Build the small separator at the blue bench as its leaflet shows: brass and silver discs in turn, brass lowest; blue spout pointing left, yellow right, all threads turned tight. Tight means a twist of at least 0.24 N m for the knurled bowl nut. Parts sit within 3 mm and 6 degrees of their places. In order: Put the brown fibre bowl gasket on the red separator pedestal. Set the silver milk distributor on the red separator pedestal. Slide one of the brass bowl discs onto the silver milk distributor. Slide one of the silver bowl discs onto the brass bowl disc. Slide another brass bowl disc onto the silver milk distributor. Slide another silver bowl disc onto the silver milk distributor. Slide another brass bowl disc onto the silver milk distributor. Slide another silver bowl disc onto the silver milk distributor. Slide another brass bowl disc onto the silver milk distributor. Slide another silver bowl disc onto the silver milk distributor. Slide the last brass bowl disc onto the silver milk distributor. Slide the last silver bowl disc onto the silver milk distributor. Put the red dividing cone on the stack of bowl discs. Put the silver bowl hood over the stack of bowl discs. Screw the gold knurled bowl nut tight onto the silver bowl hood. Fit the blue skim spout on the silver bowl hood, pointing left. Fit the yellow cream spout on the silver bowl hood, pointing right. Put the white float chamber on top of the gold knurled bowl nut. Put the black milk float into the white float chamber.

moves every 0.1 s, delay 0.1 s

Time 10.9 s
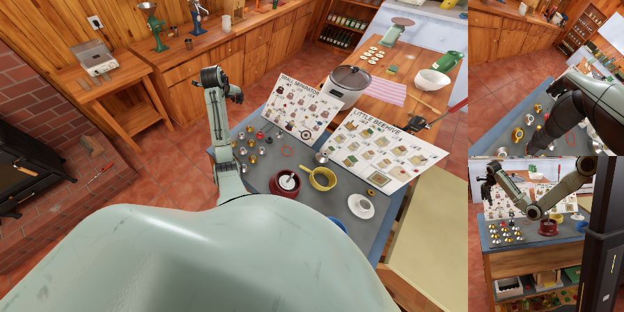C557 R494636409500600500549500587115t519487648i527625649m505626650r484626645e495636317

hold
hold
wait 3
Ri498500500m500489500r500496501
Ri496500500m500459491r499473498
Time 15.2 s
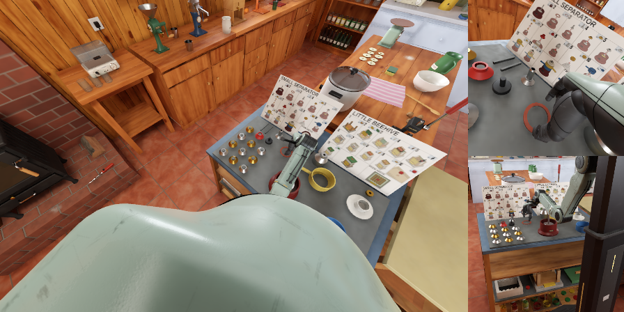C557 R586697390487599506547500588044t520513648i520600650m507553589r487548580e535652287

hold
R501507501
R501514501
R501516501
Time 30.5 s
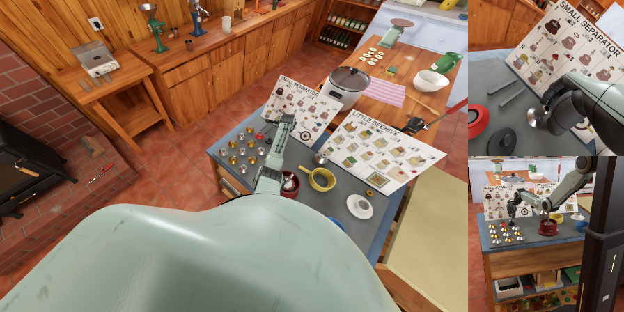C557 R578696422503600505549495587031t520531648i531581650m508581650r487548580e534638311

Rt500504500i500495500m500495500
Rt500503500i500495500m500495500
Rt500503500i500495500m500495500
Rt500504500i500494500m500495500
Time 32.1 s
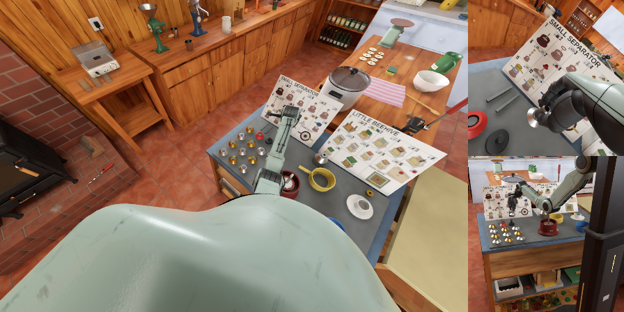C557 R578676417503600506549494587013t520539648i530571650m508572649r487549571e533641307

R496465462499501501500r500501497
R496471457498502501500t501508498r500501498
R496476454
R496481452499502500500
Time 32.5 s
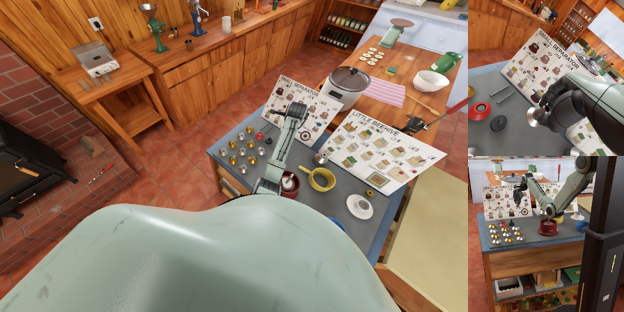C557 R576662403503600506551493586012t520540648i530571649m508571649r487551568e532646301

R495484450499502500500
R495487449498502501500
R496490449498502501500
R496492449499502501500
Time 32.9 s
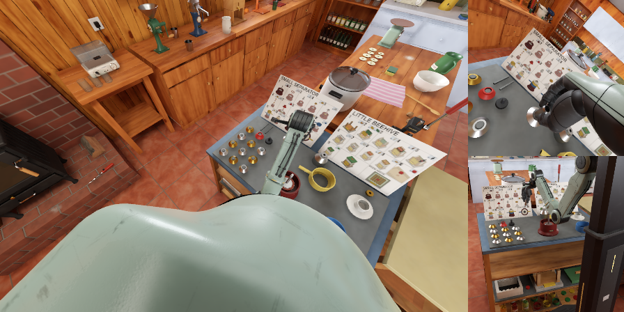C557 R574654378503600506554493584012t520540648i530571649m508571649r487551568e529654286

R495493448499502501500
R495495447498502501500
R495497448498502500500
R495498449499502500500
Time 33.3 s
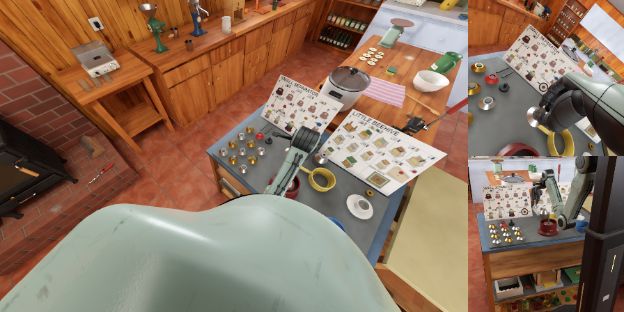C557 R572651355503600506556494582012t520540648i530571649m508571649r487551568e525659273

R495499451499502501500
R496500457498502501500
R497500465
R498500477499501500500
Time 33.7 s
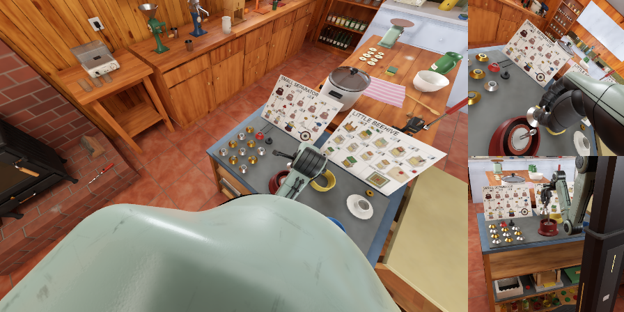C557 R571651335503600505559494581012t520540648i530571649m508571649r487551568e520662262

hold
hold
hold
R500500500
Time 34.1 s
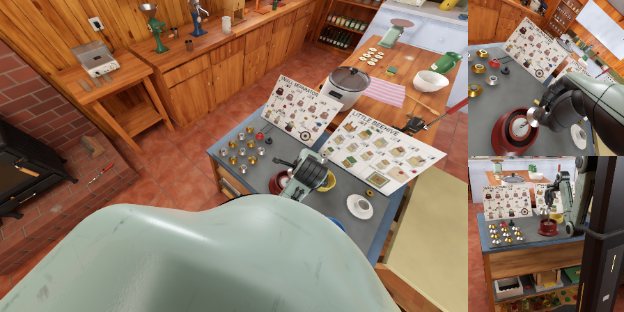C557 R570651331503600505559494580012t520540648i530571649m508571649r487551568e519662260

R500501499
R500505500498500499500
R501511501497500498500
R501520501498500499500
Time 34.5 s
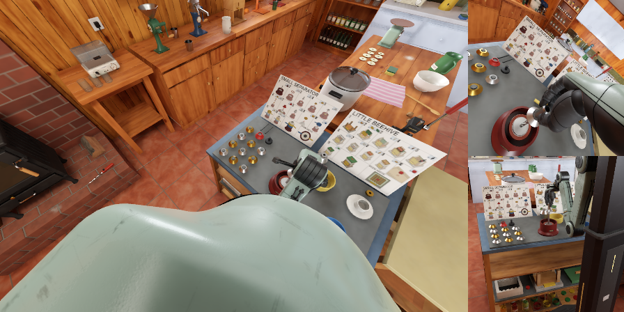C557 R570653331504600503559495580012t520540648i530571649m508571649r487551568e518663259

R500527500
R500528499
R500526499
R500521500
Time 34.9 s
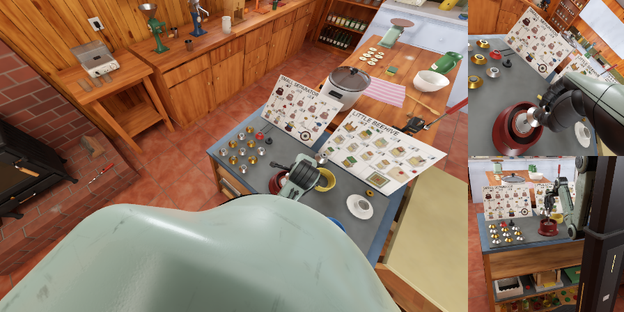C557 R571663331505600501559496580012t520540648i530571649m508571649r487551568e513663253

R500516501
R500508500
hold
hold
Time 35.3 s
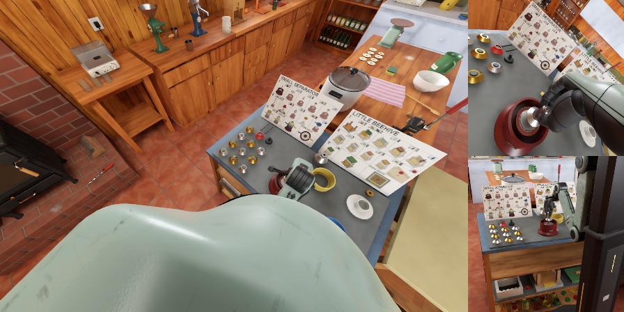C557 R571670331505600501559496580012t520540648i530571649m508571649r487551568e510664249

R499500500
hold
R500504501
R501508501
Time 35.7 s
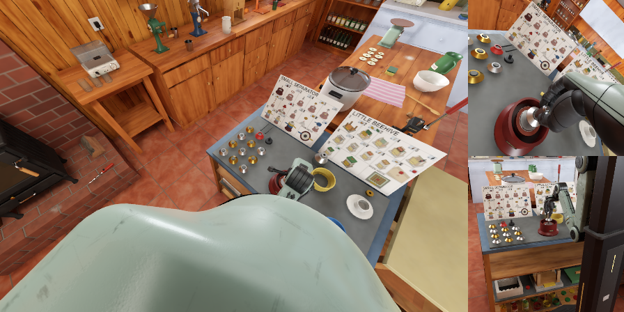C557 R570670331505600502559496580012t520540648i530571649m508571649r487551568e509664248

R501509500
R500509500
hold
R500501500
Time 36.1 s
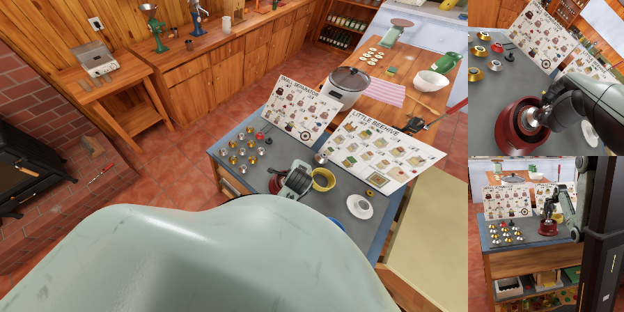C557 R571674331505600501559496580012t520540648i530571649m508571649r487551568e508664247

hold
hold
R500504500
R500508500
R500509500
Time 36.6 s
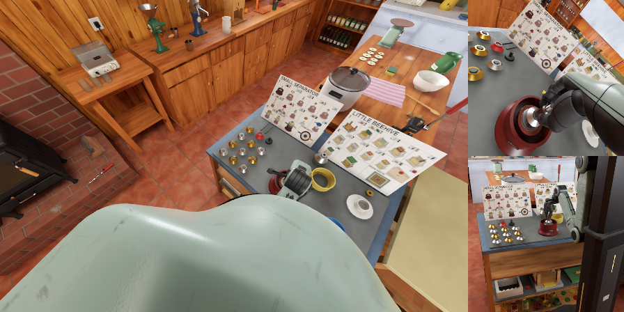C557 R571675331505600502559496580012t520540648i530571649m508571649r487551568e508664246

R500508500
R500505500
hold
Rt500509498i499495499r500501499
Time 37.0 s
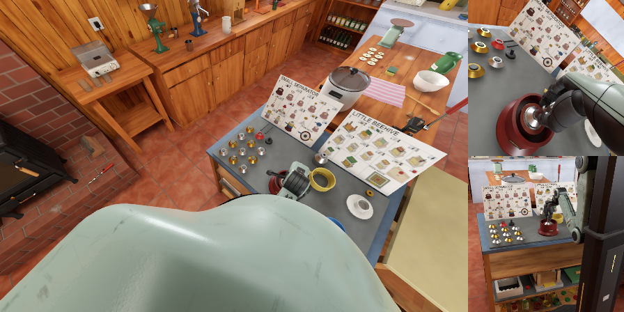C557 R571678331505600501559496580012t520540648i530571649m508571649r487551568e507664245

hold
Rt500507498i500496499m500498499r500501500
Rt501502499i500499499m500499499r500499501
R500499500t501500500i500501500m500501500
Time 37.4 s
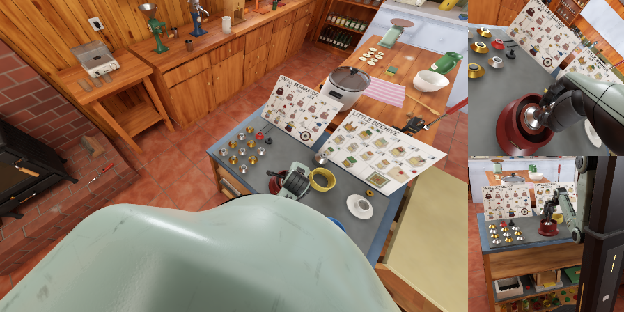C557 R571678331505600502559496580012t519540648i531571650m508571649r487552567e507664245

Rt501499500
R500496500t500499500i500501500m500501500
R500487500t500499500i500501500m500501500
R498478500t500497500i500503500m500503500
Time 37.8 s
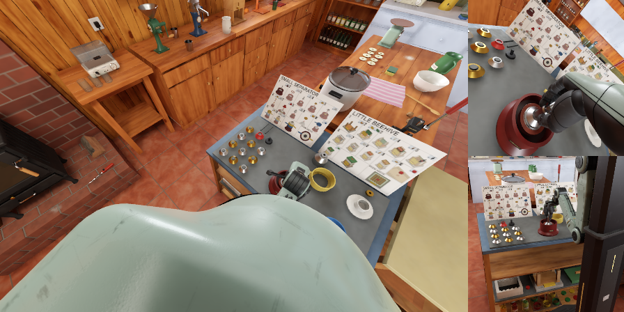C557 R571677331505600502559496580016t519538648i531573650m508572649r487551568e507664246

R492469504500498500500t500493500i500507500m500508500r500499503
R484465510500496500500t500490500i500510500m500511500r500499506
R472473518499494501500t500488500i500512500m500513500r500498508
R462485524499491502500t500488500i500512500m500512500r500499507
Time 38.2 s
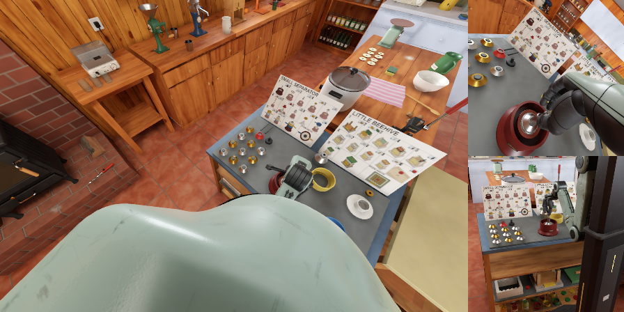C557 R567665333505600502557495582028t519532648i531579650m508579649r487550571e511664251

R458494526499490501500t500488500i500512500m501512500r500499505
R457498526499490501500t500490500i500510500m501510500r500500503
R457501526500489502500r500500502
R457503526500489502500
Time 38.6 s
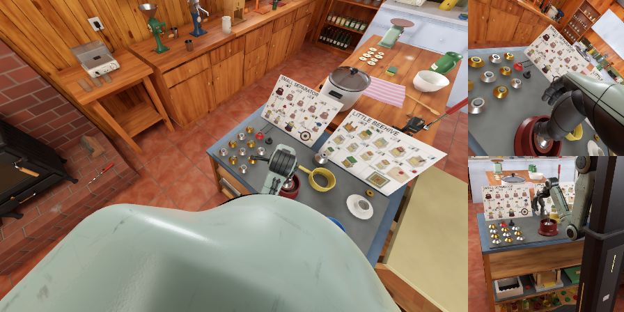C557 R547661345504600501543497590059t519517648i531595650m508596649r487548579e513663258

R457504526500490502500r500500501
R457506526500490502500
R457510526500490502500
R458512526500490502500
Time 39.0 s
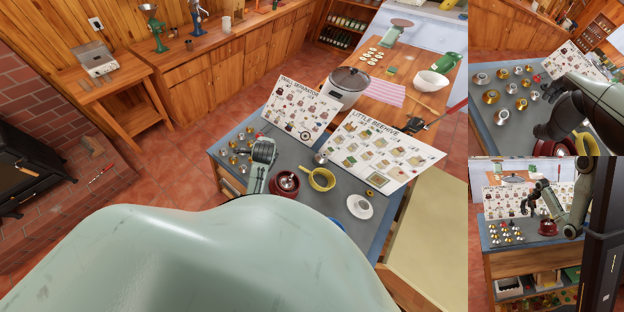C557 R528663356503600501529499596063t519515648i531597650m509597649r487548580e511663262

R459516525500490501500
R461521524500490501500
R464528522500491502500
R469533519501493502500
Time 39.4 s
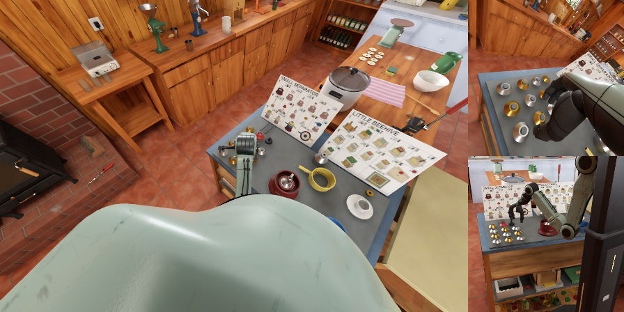C557 R510671367502600500514500599063t519515648i531597650m509597649r487548580e509662266

R476539514501494501500
R483542510501496501500
R491536506501498501500
R497528502501499501500
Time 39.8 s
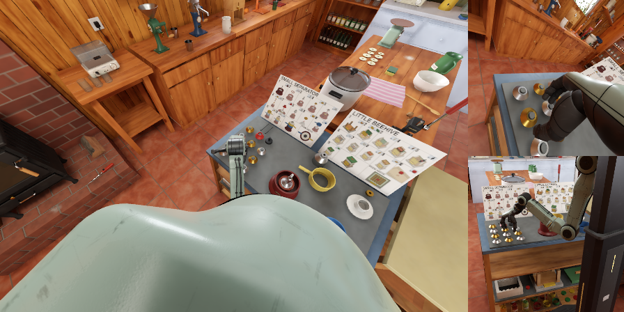C557 R500688373501600499507501600063t519515648i531597650m509597649r487548580e508663263

R499517500
hold
hold
hold
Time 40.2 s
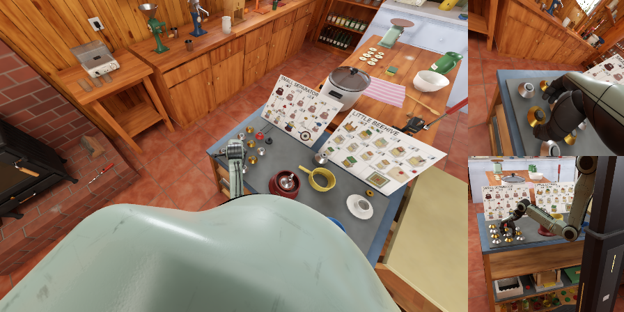C557 R500693373500600500506500600063t519515648i531597650m509597649r487548580e508663261

R502511500
R503521500
R502524500
R500521500
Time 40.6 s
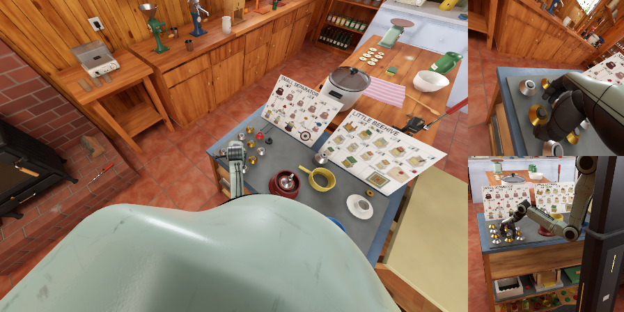C557 R501699373500600500506500600063t519515648i531597650m509597649r487548580e508663259

R500512499
hold
R500500500
hold
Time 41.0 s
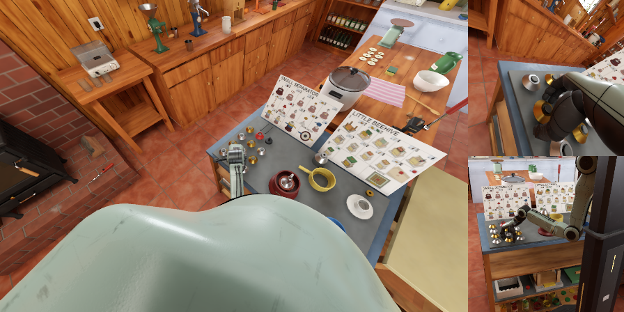C557 R501704373500600500506500600063t519515648i531597650m509597649r487548580e508663258

Rt500502500i500498500m500499500
Rt500506500i500495500m500495500
hold
Rt500505500i500495500m500496500
Rt500504500i500495500m500496500
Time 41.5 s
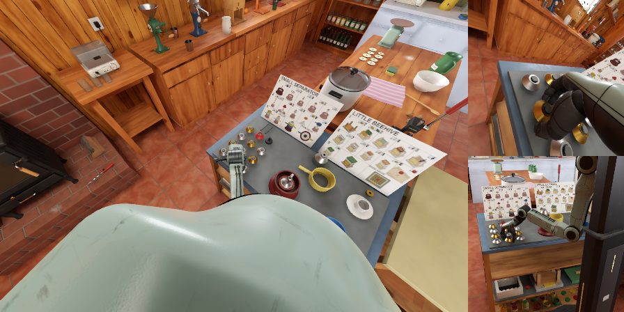C557 R501704373500600500506500600054t519519649i531592650m509593649r487548580e508663258

Rt500499500i500500501m500496500
Rt500501500i499500500m499500500
Rt501505500i500498500m499500500r500500499
Rt501510499i500496499m500498499r500500496
Ri500496499
R500498500t501509499i499494499m500495499r500500496
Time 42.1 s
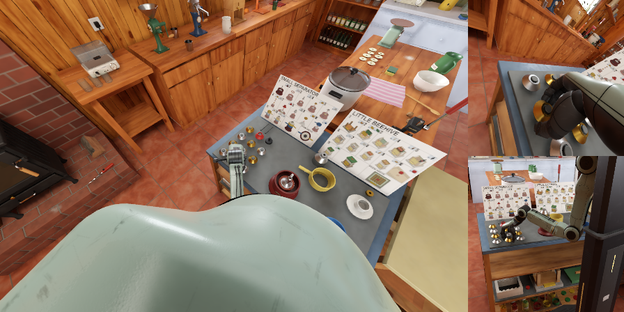C557 R501704373500600500506500600051t519521649i531591650m508592649r487548577e508663258

R500488500r500500497
R501476499r500500497
R505464497500501500500t500509499r500500497
R510456495500502500500r500501497
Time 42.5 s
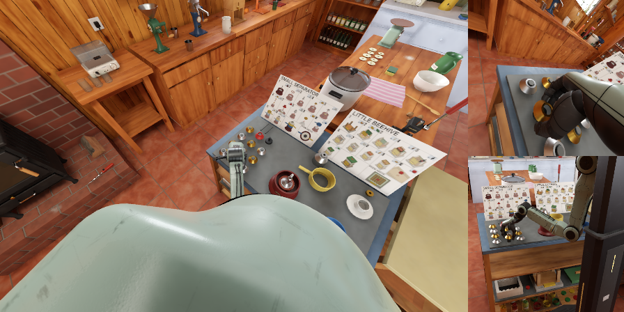C557 R502694372500600501507499600051t519521649i531591650m508591649r487549573e508663260

R517455490499504500500
R524458485499506500500r500501497
R531464481499507500500
R536470478499508500500
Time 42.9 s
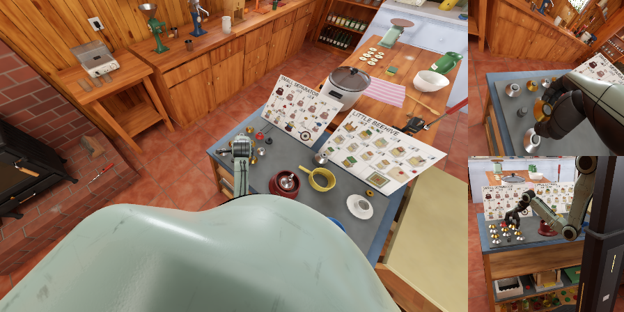C557 R510677368500600501514499599051t519521649i531591650m508591649r487550570e509663262

R540476475499510500500r500501498
R542481474499510500500
R543485474499510499500
R544488473499511499500
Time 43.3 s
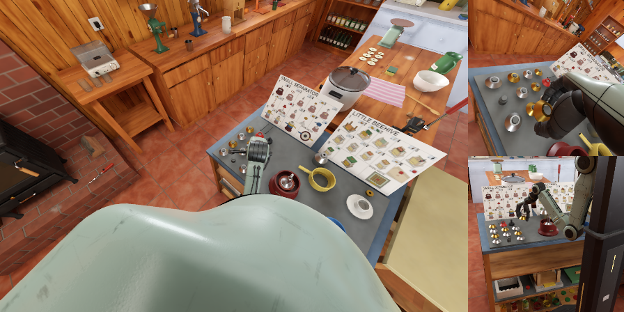C557 R530667356499600501530499596051t519521649i531591650m508591649r487551568e511663259

R544490473499511499500
R545492473499511499500
R545495472499511500500
R545497472499510500500
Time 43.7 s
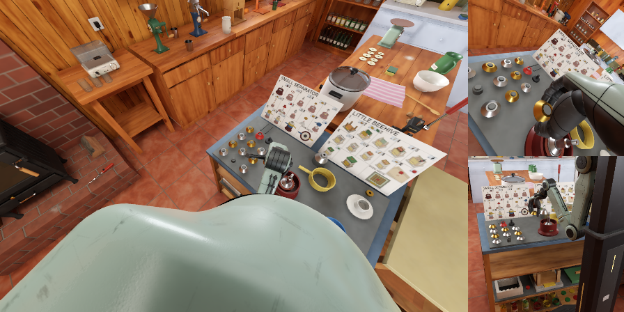C557 R547663345499600501543499590051t519521649i531591650m508591649r487551568e513663257

R543498473499510499500
R541499475499510499500
R534500479499508499500
R526500484499506499500
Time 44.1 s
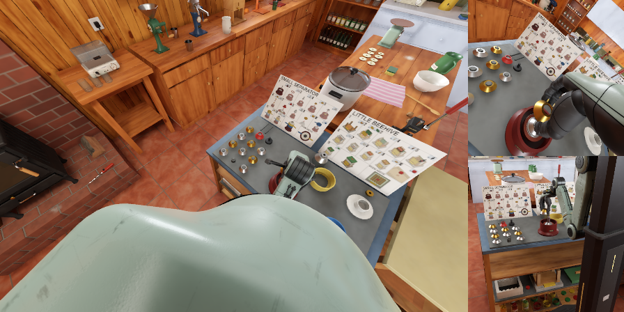C557 R565662334499600501556500583051t519521649i531591650m508591649r487551568e514663256

R514500491499504499500
R505500497
hold
hold
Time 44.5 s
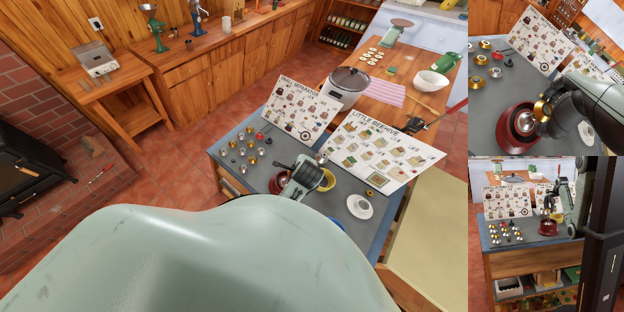C557 R571662331500600500559500580051t519521649i531591650m508591649r487551567e516663255

R500512501499500499500
R500524501498500499500
R499533501499500500500
R500535500
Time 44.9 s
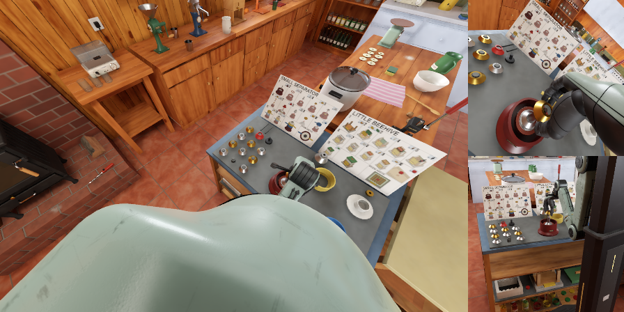C557 R571671331500600498559501580051t519521649i531591650m508591649r487551567e512664251

R500533499
R500528500
R500523500
R500519500
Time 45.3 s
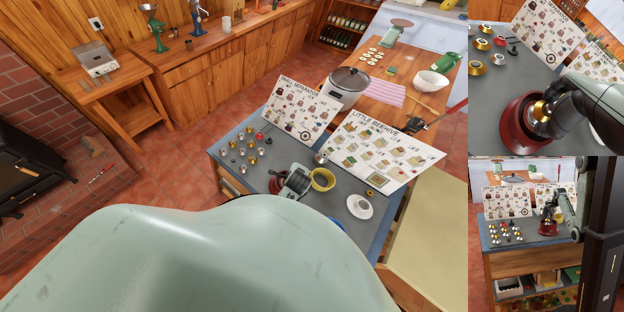C557 R571684331500600498559501580051t519521649i531591650m508591649r487551567e507664245

R500511500
hold
hold
hold
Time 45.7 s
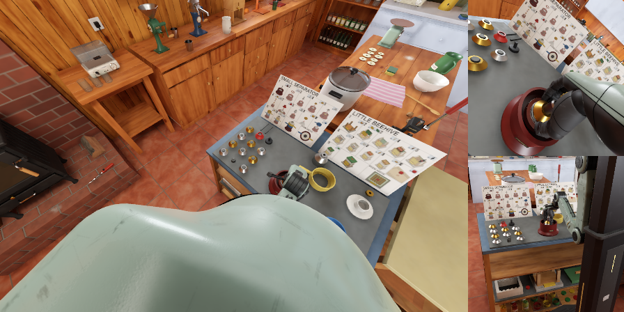C557 R571687331500600499559501580051t519521649i531591650m508591649r487551567e506664244

R500500500t500507499i499496499m501497499r500501500
Rt500502500i500499500m500499500
Rt500499500i500501500m500501500r500499500
Rr500499500
Rt500499500i500501500m500501500
Ri500501500m500501500
Rt500497500i500504500m500504500
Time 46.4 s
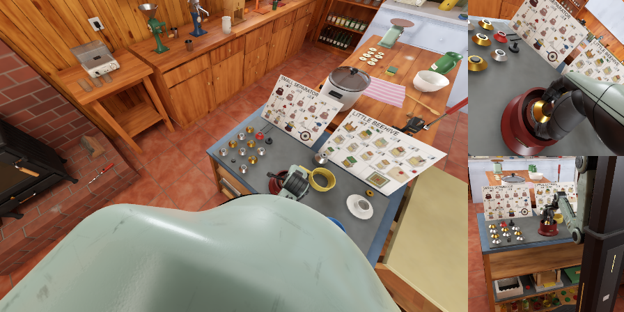C557 R571687331500600499560501580054t519519649i531592650m508593649r487550567e506664244

hold
Rm500504500
Rm500504500
hold
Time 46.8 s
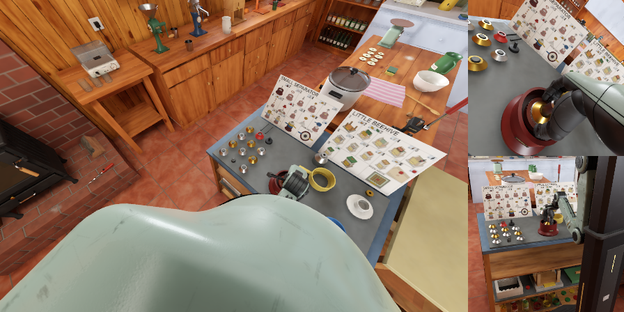C557 R571687331501600499560501580060t519516649i531596650m508596649r487550567e506664244

Ri500499500
R500498500
R500489500
R500478501i500501500m500499500r500499503
R497466502i500501500r500499506
